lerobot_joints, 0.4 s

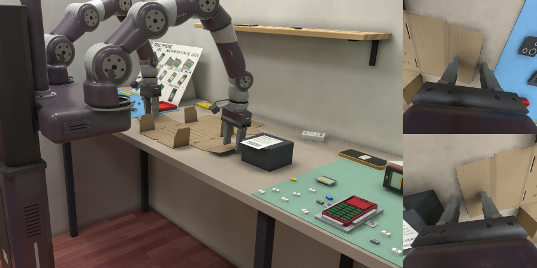R joints 11 45 15 93 11 28 -20, 477 -251 880, 0 9 -100, 2 100 9, 50. L joints 11 47 11 93 11 30 -21, 481 251 879, -1 -10 -100, 1 100 -10, 50. Torso joints 743. Base. Camera -415 -1129 1306, 62 72 -30, 76 -64 2
{"right_j1.pos": 11.2, "right_j2.pos": 45.1, "right_j3.pos": 14.5, "right_j4.pos": 93.1, "right_j5.pos": 11.0, "right_j6.pos": 28.3, "right_j7.pos": -19.9, "right_grip.pos": 53, "left_j1.pos": 11.2, "left_j2.pos": 47.5, "left_j3.pos": 11.4, "left_j4.pos": 93.2, "left_j5.pos": 10.9, "left_j6.pos": 29.6, "left_j7.pos": -21.2, "left_grip.pos": 53, "t1.pos": 743.1, "forward.pos": 0.0, "left.pos": 0.0, "turn_left.pos": 0.0}

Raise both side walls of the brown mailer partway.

{"right_j1.pos": 11.8, "right_j2.pos": 45.6, "right_j3.pos": 15.8, "right_j4.pos": 92.1, "right_j5.pos": 21.7, "right_j6.pos": 29.7, "right_j7.pos": -30.0, "right_grip.pos": 53, "left_j1.pos": 11.8, "left_j2.pos": 47.9, "left_j3.pos": 12.5, "left_j4.pos": 92.5, "left_j5.pos": 20.9, "left_j6.pos": 30.9, "left_j7.pos": -30.6, "left_grip.pos": 53, "t1.pos": 743.4, "forward.pos": 0.1, "left.pos": 0.0, "turn_left.pos": 0.0}
